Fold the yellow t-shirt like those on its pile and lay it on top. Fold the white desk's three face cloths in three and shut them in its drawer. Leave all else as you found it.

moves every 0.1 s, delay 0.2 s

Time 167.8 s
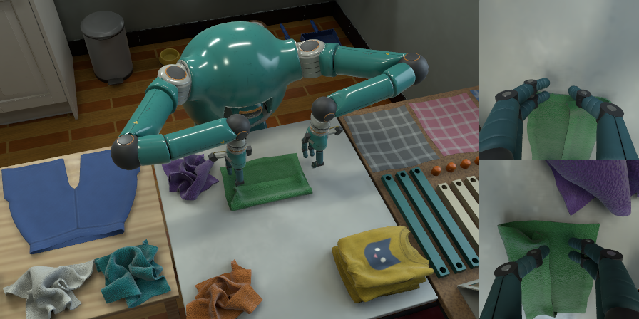C552 R505793466500600500472500596029t500476646i512522647m488522647e435736442 L567792483500600500528500404028t500523645i512478646m488478647e634723513

R502503515 L490503513
R502504512 L492503510
R501503509 L494502507
L497501504
R500500501
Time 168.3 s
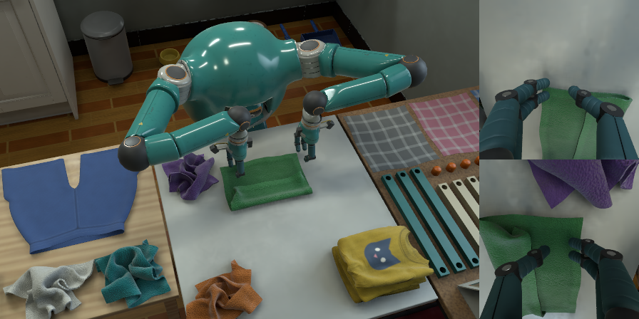C552 R506794474500600499473501596028t500477645i512522647m488522647e439736441 L562793490500600500528500404028t500523645i512478646m488478647e632722510

hold
hold
R498501501t500502500i500499500m500498500 L498501500t500498500i500501500m500502500
R495501502t500507498i500495499m500494499 L495502500t500493498i500505499m500506498
R493502502t500503499i500498499m500498499 L492502500t500498500i500502500m500502500
R491502503t500499500i500499500m500499500 L490502500t500493498i500506499m500506499
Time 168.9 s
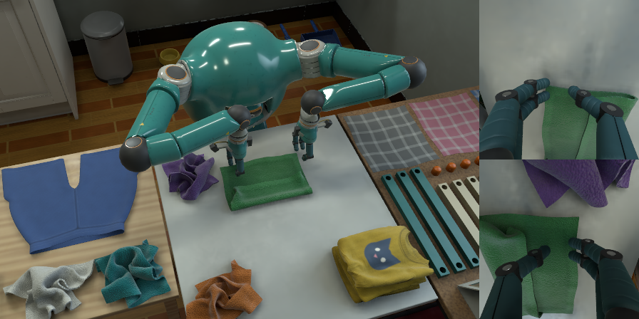C552 R505795475500600500473500596024t500480645i512521646m488520647e438736441 L560794491500600500528500404024t500521645i512479646m488480646e631723509

R490502503m500501501 L489502499t500502501i500499501m500499501
R490502503t500498501 L490502499e490497490
R492502502 L492502500500501500500
R495501502501500500500 L494502500i500499500
R498501501 L497501500m500499500
